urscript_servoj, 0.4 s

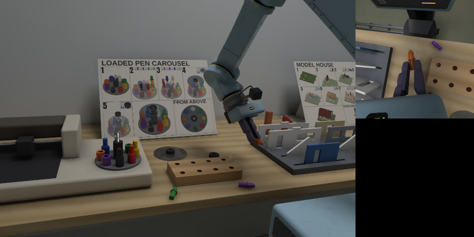R joints -26 40 -4 110 -23 84 -23, 392 144 106, -59 -26 -77, -36 93 -4, 10. Torso joints 513. Camera -221 527 358, 92 -27 -29, -27 -96 4
servoj([-0.4594, 0.6905, -0.0664, 1.9173, -0.3932, 1.4602, -0.4008])
rq_move(219)
set_torso([0.513])

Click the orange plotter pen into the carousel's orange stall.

servoj([-0.6544, 0.5250, -0.0701, 1.8478, -0.3512, 1.3632, -0.0983])
rq_move(254)
